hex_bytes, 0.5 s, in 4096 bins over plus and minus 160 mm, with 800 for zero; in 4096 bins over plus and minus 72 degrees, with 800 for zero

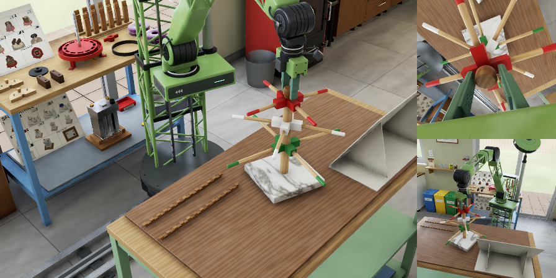R 220 803 1351, 0 100 1, 36 0 -93, 43. Base. Camera 1972, -2 58 81, 100 4 0

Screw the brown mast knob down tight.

7FF8047F58047FB313967800800800
